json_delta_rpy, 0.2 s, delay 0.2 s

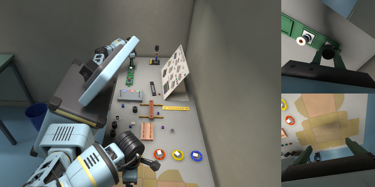R 340 -364 278, 0 0 -100, 0 -100 0, 110. L 243 817 49, 0 1 -100, -27 96 1, 33. Base. Camera 388 -695 983, -3 76 -65, 100 4 0

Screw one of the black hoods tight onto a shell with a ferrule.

{"left": {"position": {"x": -0.1, "y": -0.6, "z": -0.6}, "rotation": {"roll": -0.2, "pitch": 0.1, "yaw": -23.7}, "grip": 0.27}}
